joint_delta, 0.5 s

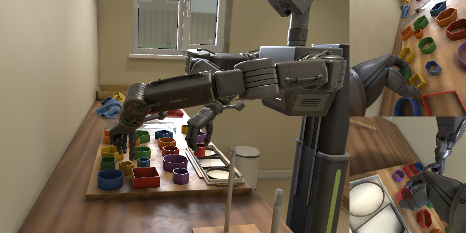R joints 92 -4 -102 98 52 -73 87, 434 175 101, 0 -1 -100, 91 40 0, 28, tips 13 19 104, 20 60 105, 5 59 105, -8 34 48, -18 34 44. L joints 90 31 -107 53 132 -52 -59, 655 177 81, 0 0 -100, -41 91 0, 47, tips 13 -10 105, 20 -69 106, 5 -70 105, -8 -33 55, -18 -33 50. Torso joints 726. Base. Camera 653 1009 388, -16 -96 -22, -99 15 4

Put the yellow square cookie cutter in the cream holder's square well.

R442424525495454458489485t501510498i499494499m500495499r500500500l500500500 L497498500497500501498500t500500500i500500500m500500500r500499500l500500500 T502 B500500500
